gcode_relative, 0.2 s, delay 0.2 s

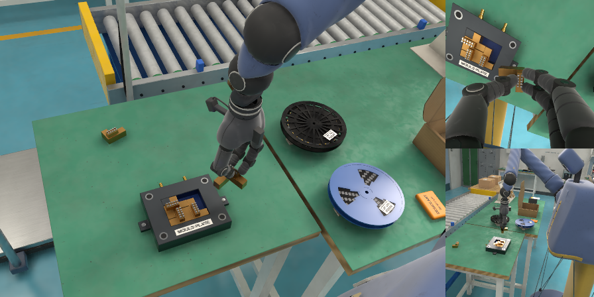R 515 -49 122, 0 -1 -100, 33 -95 1, 6, tips 0 -14 176, 15 14 178, -15 14 178. Camera 84 294 805, 54 -38 -75, -48 -87 10

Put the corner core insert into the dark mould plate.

G91 G1 X5.5 Y20.7 Z-18.7 A0.2 B0.3 C-7.6 S0.0
